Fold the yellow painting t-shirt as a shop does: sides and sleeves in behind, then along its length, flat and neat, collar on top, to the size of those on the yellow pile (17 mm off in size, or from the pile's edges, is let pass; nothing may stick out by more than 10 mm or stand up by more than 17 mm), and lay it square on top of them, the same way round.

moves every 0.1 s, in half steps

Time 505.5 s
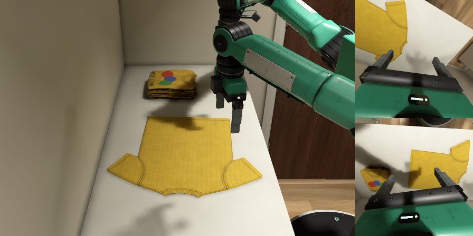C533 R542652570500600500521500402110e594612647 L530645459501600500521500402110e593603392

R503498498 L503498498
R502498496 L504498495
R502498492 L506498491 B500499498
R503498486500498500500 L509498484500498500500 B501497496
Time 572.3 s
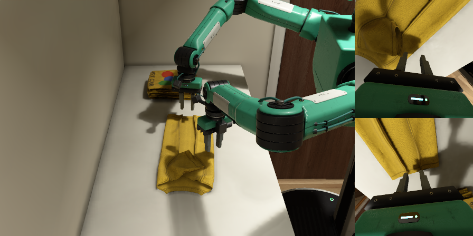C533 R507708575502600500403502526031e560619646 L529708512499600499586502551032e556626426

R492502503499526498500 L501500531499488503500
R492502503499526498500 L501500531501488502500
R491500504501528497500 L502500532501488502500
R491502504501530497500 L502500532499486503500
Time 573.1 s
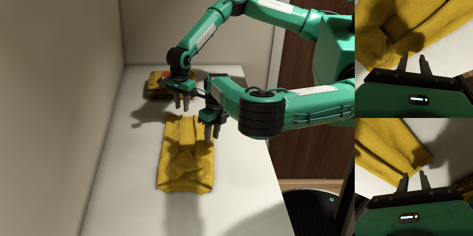C533 R502710577506600497425506566031e559620643 L528709526495600499573504568032e548626438

R488504503501536497500 L501500540501484502500
R489504502501536497500 L501500540502484503500e481494544
R489502502501534497500 L501502540501484504500e481496544
R488500503501534497500 L502500542501482504500e481502544
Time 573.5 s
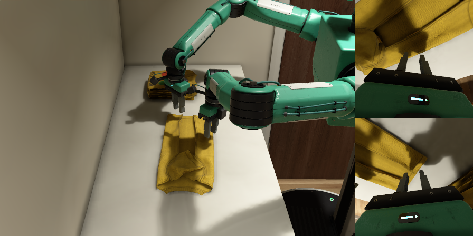C533 R499711577507600496446507584031e558620641 L528710535493600498564506577032e544625447

R488502503501534497500 L503502544499482503500
R488502503499534498500 L500500543499482503500
R489502505499532498500 L502502542501482504500
R489500505501530497500 L502500542502484503500
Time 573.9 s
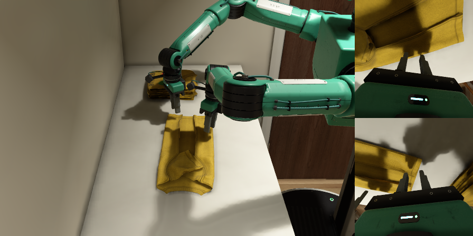C533 R496711578508599494469508595031e557621640 L528711544491600497553507585032e540626456

R491502501501530497500 L502500542502484503500
R491502501501528497500 L501502540499482503500
R492502503499526498500 L501502540499482503500
R492500503500524500500 L501500540501484504500
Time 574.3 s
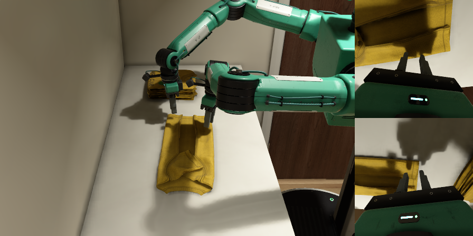C533 R493712579508599492489509599031e557622639 L528711553490599496541508591032e538627466

R492500503502524499500 L501500540501484504500
R493500500501522497500 L501502538499484503500e493500541
R496500501499518498500 L500502536501484502500e495502542
R497500502500514500500 L502500535502486503500
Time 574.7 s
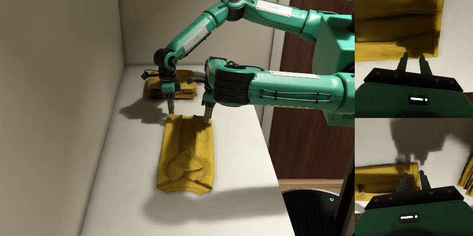C533 R492713579508599491504509599031e556623638 L527712562488599495530508595032e536627475

R498498501500508500500 L503500534501486504500
R500498500500504500500 L502500532499486503500
L500500532501488502500
L501500531501488502500
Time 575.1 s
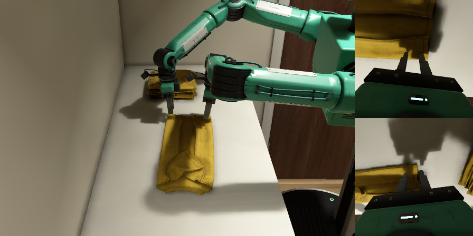C533 R491713579508599490508509599031e556623638 L527712569487599494520509598032e536628483

L502500528499488503500
L503500527499490503500
L501500523501490502500
L502500521501490502500
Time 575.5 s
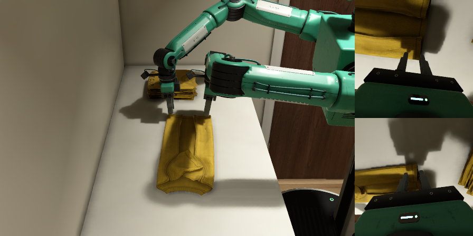C533 R491713579508599490507509599031e556623638 L527713574486599493512509599032e535628489

L501500519501490502500
L502500518499492503500
hold
L501498502
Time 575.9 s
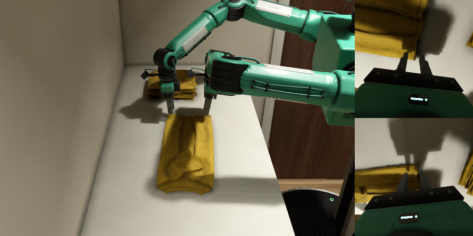C533 R491713579508599490507509599031e556623638 L527713577485599492507510599032e536629493

hold
hold
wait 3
R501498497
L501498497
